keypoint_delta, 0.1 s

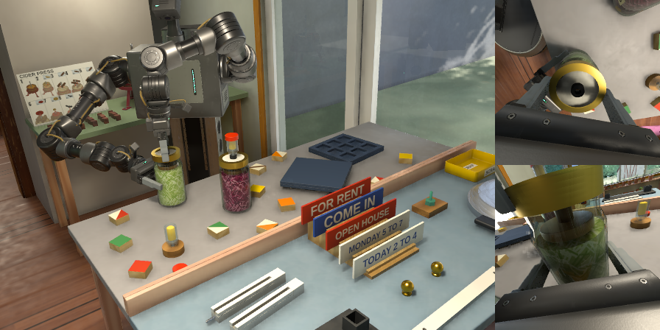R -294 656 1359, 83 17 -53, -53 0 -85, 93. L -294 558 1359, 0 100 0, 15 0 -99, 89. Base. Camera 737, -3 41 91, 100 6 0

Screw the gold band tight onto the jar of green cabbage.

R500500500494500491507500511 L500501500489500510511500489 B500500500
